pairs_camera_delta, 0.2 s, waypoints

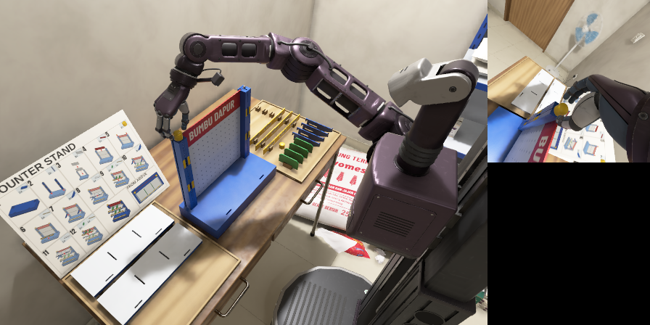R -166 -78 798, -1 70 72, -66 53 -53, 32, tips 13 17 104, 20 62 105, 5 62 106, -8 34 54, -19 33 48. Base. Camera 873, 0 -70 -72

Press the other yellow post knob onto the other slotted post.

position x=+5 y=-14 z=-7 rotation rx=+0.1 ry=+0.5 rz=+0.1 grip=+1 thumb thumb_x=-1 thumb_y=+0 thumb_z=+0 index index_x=+0 index_y=-1 index_z=+0 middle middle_x=+0 middle_y=+1 middle_z=+0 ring ring_x=+0 ring_y=+0 ring_z=+2 little little_x=+0 little_y=+0 little_z=+0 | base forward=+0 left=+0 turn_left=+0.0
